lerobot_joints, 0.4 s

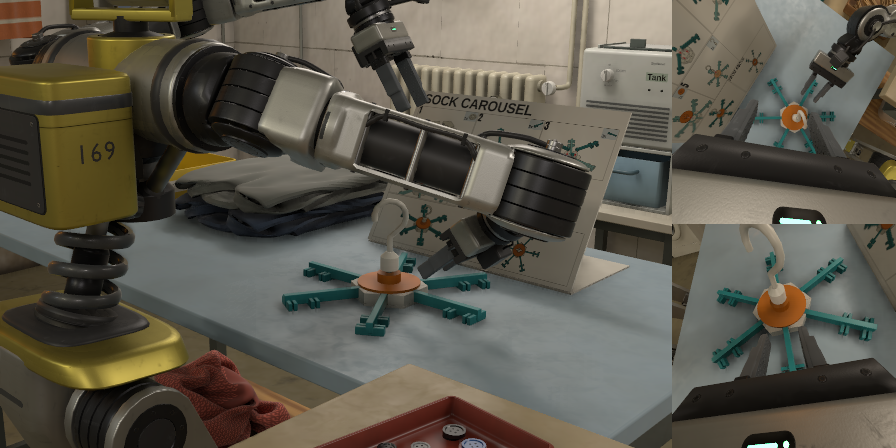R joints 58 64 -75 99 -56 57 -77, 416 -177 868, -2 76 -65, 100 3 0, 40. L joints 106 16 -86 84 -75 71 -1, 482 -66 1090, 16 -46 -88, -94 -34 1, 70. Torso joints 387. Base. Camera -566 -936 1269, 69 68 -26, 70 -71 0
{"right_j1.pos": 58.2, "right_j2.pos": 63.8, "right_j3.pos": -75.3, "right_j4.pos": 98.8, "right_j5.pos": -56.4, "right_j6.pos": 57.2, "right_j7.pos": -77.0, "right_grip.pos": 36, "left_j1.pos": 105.5, "left_j2.pos": 16.3, "left_j3.pos": -86.2, "left_j4.pos": 83.7, "left_j5.pos": -75.0, "left_j6.pos": 70.7, "left_j7.pos": -1.3, "left_grip.pos": 64, "t1.pos": 387.3, "forward.pos": 0.0, "left.pos": 0.0, "turn_left.pos": 0.0}

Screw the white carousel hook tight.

{"right_j1.pos": 58.2, "right_j2.pos": 63.9, "right_j3.pos": -75.3, "right_j4.pos": 98.8, "right_j5.pos": -56.4, "right_j6.pos": 57.2, "right_j7.pos": -77.0, "right_grip.pos": 36, "left_j1.pos": 108.4, "left_j2.pos": 1.8, "left_j3.pos": -95.7, "left_j4.pos": 80.1, "left_j5.pos": -75.0, "left_j6.pos": 80.0, "left_j7.pos": 27.2, "left_grip.pos": 64, "t1.pos": 387.2, "forward.pos": 0.0, "left.pos": 0.0, "turn_left.pos": 0.0}
